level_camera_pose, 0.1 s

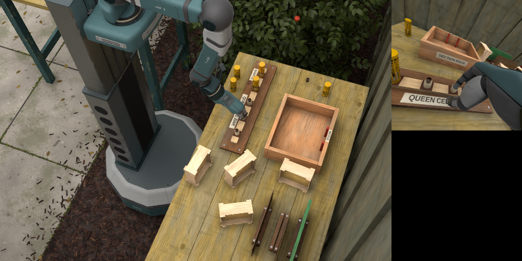R 42 1613 966, 21 96 16, 70 -4 -72, 12, tips 15 27 124, 16 65 124, 7 44 74. Camera 1662, -7 87 48, 100 8 0
R510903491521596516570496428012t500500500i500500500m500500500

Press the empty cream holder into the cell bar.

R510905493519597518570500428014i498503501
